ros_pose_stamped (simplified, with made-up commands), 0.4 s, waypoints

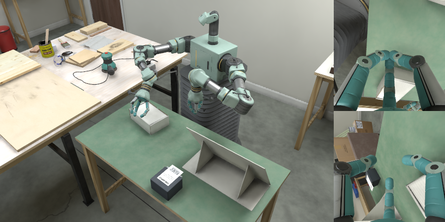R 665 46 149, 71 39 -59, -66 7 -74, 53, tips 0 -35 147, 30 17 147, -30 17 147. L 396 266 169, 2 -2 -100, 56 83 0, 0, tips 0 8 147, 6 -3 148, -6 -3 148. Base. Camera 1279 1291 1236, -44 -65 -62, -81 58 -4
right_pose: {position: {x: 0.6653, y: 0.0464, z: 0.1488}, orientation: {x: -0.664, y: 0.595, z: -0.148, w: 0.428}}
right_gripper: {position: 0.0531}
right_thumb: {thumb_x: 0.0000, thumb_y: -0.0346, thumb_z: 0.1468}
right_index: {index_x: 0.0300, index_y: 0.0175, index_z: 0.1466}
right_middle: {middle_x: -0.0297, middle_y: 0.0173, middle_z: 0.1469}
left_pose: {position: {x: 0.3960, y: 0.2658, z: 0.1688}, orientation: {x: 0.290, y: 0.957, z: -0.006, w: 0.014}}
left_gripper: {position: 0.0000}
left_thumb: {thumb_x: 0.0000, thumb_y: 0.0080, thumb_z: 0.1472}
left_index: {index_x: 0.0061, index_y: -0.0030, index_z: 0.1479}
left_middle: {middle_x: -0.0063, middle_y: -0.0031, middle_z: 0.1478}
base: {forward: 0.0000, left: 0.0000, turn_left: 0.000}

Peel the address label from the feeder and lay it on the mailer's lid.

right_pose: {position: {x: 0.6741, y: 0.0489, z: 0.1484}, orientation: {x: -0.658, y: 0.590, z: -0.153, w: 0.443}}
right_gripper: {position: 0.0534}
right_thumb: {thumb_x: 0.0000, thumb_y: -0.0348, thumb_z: 0.1468}
right_index: {index_x: 0.0302, index_y: 0.0177, index_z: 0.1467}
right_middle: {middle_x: -0.0299, middle_y: 0.0176, middle_z: 0.1470}
left_pose: {position: {x: 0.3904, y: 0.2707, z: 0.1699}, orientation: {x: 0.258, y: 0.966, z: 0.000, w: 0.000}}
left_thumb: {thumb_x: 0.0000, thumb_y: 0.0031, thumb_z: 0.1440}
left_index: {index_x: 0.0001, index_y: 0.0010, index_z: 0.1439}
left_middle: {middle_x: -0.0003, middle_y: 0.0009, middle_z: 0.1438}
base: {forward: 0.0001, left: 0.0000, turn_left: 0.000}
